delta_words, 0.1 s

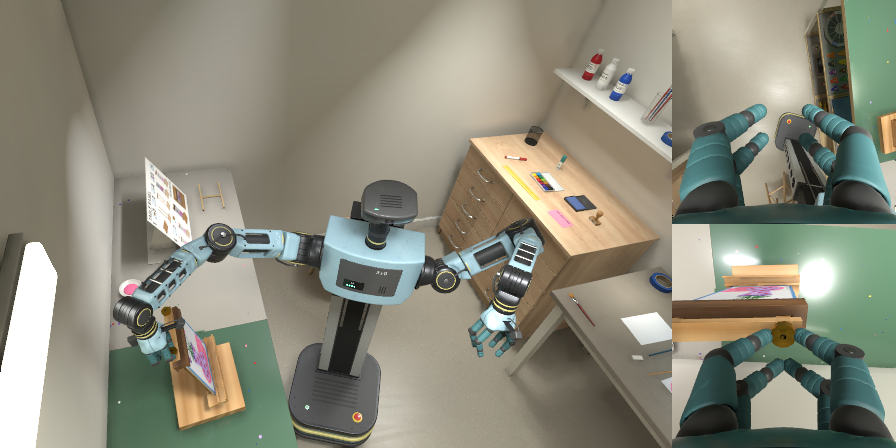R -339 1179 625, 17 98 7, 36 0 -93, 19, tips 18 -18 130, 19 17 131, -19 6 128, -19 -6 127. L 535 1038 620, -5 95 -30, -99 -9 -11, 36, tips 19 26 131, 19 -26 131, -19 -26 131, -19 26 131. Base. Camera 1589, 8 70 71, 99 -12 0

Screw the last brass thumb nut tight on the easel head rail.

R left 1 up 1 away 9 tipaway 7 cw 27 tipleft 3 close 15t500512496i500482493m500493497r500507497 L right 0 open 1t500500500i500499500m500500500 B500500500
